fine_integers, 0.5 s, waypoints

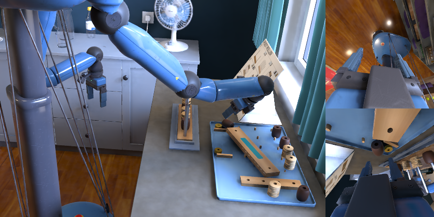R 623 -266 80, -3 60 -80, -100 -5 0, 50. L 256 233 25, 0 0 -100, 10 -100 0, 94. Base. Camera -476 -1188 832, 55 69 -47, 80 -60 4
62343,-26557,8009,-18986,18086,6406,4983,25575,23318,2465,31332,1566,26,9400,0,0,0

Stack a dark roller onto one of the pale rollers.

62363,-26645,3415,-18849,17986,6435,983,25589,23312,2432,31334,1566,25,9400,4,5,1
